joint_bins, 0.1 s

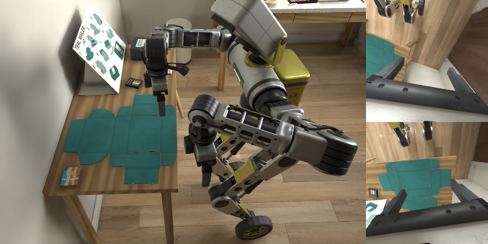R joints 99 0 -66 79 94 -115 82, 400 51 273, 0 0 -100, 0 100 0, 110. L joints -1 120 22 113 125 -96 31, 323 344 289, 0 0 -100, 0 100 0, 110. Torso joints 312. Base. Camera 455 811 985, -12 -67 -73, -98 18 0

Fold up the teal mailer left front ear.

128 128 128 128 128 128 128 255 128 128 128 128 128 128 128 255 128 128 128 122
